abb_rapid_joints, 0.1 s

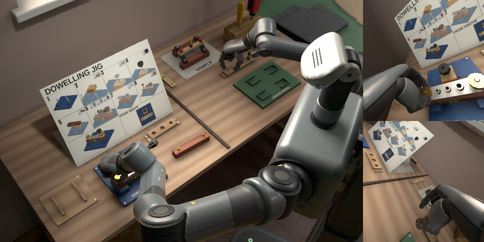R joints -26 63 21 135 55 -67 23, 442 -399 125, 0 0 -100, 100 6 0, 14, tips 17 25 123, 25 67 125, 6 44 75, -13 40 67. L joints 91 78 -115 123 38 -44 91, 573 203 83, 0 0 -100, -100 2 0, 17, tips 17 -28 123, 25 -65 124, 6 -59 124, -13 -41 58. Torso joints 656. Base. Camera 56 770 1226, 29 -58 -76, -89 -46 1
T_ROB_R: MoveAbsJ [-26.3,62.6,20.8,135.3,55.1,-67.2,22.9], vmax, fine, tool0;
T_ROB_R: g_MoveTo 13.7;
T_ROB_R: Set_thumb [16.8,25.5,123.2];
T_ROB_R: Set_index [25.3,67.1,124.8];
T_ROB_R: Set_middle [5.6,44.1,74.5];
T_ROB_R: Set_ring [-13.1,40.1,66.5];
T_ROB_L: MoveAbsJ [91.0,77.8,-115.1,122.8,37.7,-44.3,91.5], vmax, fine, tool0;
T_ROB_L: g_MoveTo 17.5;
T_ROB_L: Set_thumb [16.7,-28.0,123.2];
T_ROB_L: Set_index [25.1,-64.8,124.4];
T_ROB_L: Set_middle [5.6,-59.2,124.0];
T_ROB_L: Set_ring [-13.4,-41.4,57.7];
Set_torso [656.3];
Set_base [0.0,0.0,0.0];

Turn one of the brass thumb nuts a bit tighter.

T_ROB_R: MoveAbsJ [-26.5,62.4,21.1,135.2,55.4,-67.2,22.5], vmax, fine, tool0;
T_ROB_R: g_MoveTo 13.6;
T_ROB_R: Set_thumb [17.0,24.7,123.1];
T_ROB_R: Set_index [25.6,66.7,124.8];
T_ROB_R: Set_middle [5.6,43.9,74.1];
T_ROB_R: Set_ring [-13.3,40.1,66.1];
T_ROB_L: MoveAbsJ [94.0,79.3,-118.9,121.0,41.4,-30.7,74.4], vmax, fine, tool0;
T_ROB_L: g_MoveTo 2.9;
T_ROB_L: Set_thumb [21.3,-65.1,106.5];
T_ROB_L: Set_index [23.1,-44.8,116.4];
T_ROB_L: Set_middle [5.6,-42.9,114.7];
T_ROB_L: Set_ring [-13.3,-41.6,57.4];
